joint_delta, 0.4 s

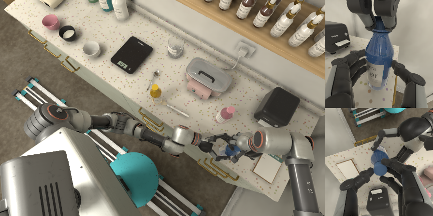R joints 106 39 -109 87 -77 82 132, 574 -215 173, 0 0 -100, -5 100 0, 28, tips 0 -20 144, 23 14 145, 0 26 148, -23 7 142. L joints 22 0 -60 97 0 -29 110, 563 -206 82, 57 -80 -17, -81 -58 1, 54, tips 0 37 144, 23 -35 147, 0 -36 147, -23 -36 147. Torso joints 731. Base. Camera 297 -80 938, 17 25 -95, 79 -62 -2

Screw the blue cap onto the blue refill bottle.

R500499500499499500501520t500488500i500521501m500508500r500520504 L495497503498491501498511t500507500i500493500m500494500r500494500
